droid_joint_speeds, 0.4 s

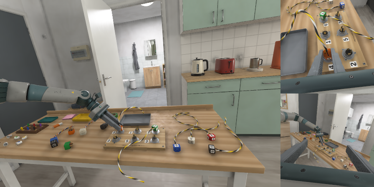R joints 37 36 -9 119 -65 69 -31, 518 -110 1165, 5 100 -7, 100 -5 0, 128. L joints 86 93 -108 93 -44 43 -74, 524 575 870, 50 -50 -71, -71 -70 0, 24. Torso joints 678. Camera 302 -32 1233, 52 81 -28, 82 -56 -12

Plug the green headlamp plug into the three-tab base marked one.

[0.01, -0.01, -0.01, 0.00, -0.01, 0.00, 0.00, 0.00, -0.01, -0.01, 0.00, -0.02, 0.01, 0.01, -0.02, 0.58, -0.001]
